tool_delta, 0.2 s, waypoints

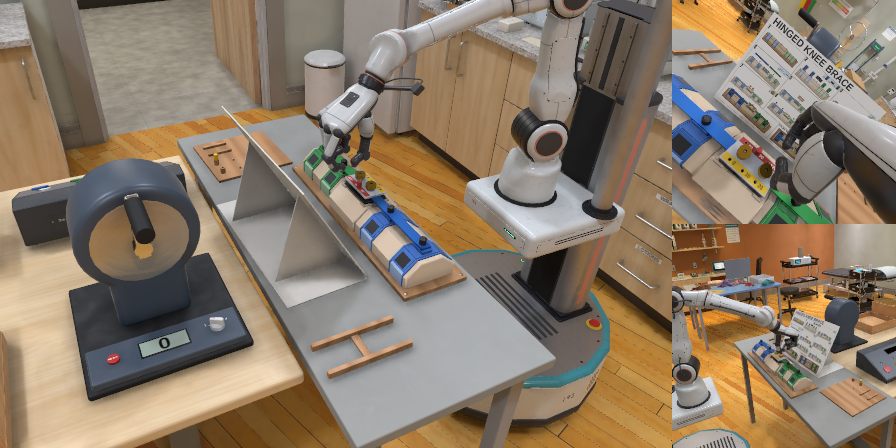R 38 700 1192, -1 100 -4, -79 -3 -61, 7, tips 26 46 154, 26 86 157, 9 63 94, -14 58 83, -31 57 75. Base. Camera 825, 1 59 81, 100 -2 0

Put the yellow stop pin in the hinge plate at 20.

R448506501500499512499t499501501i500500500m499500508r500500505l500500504 B500500500
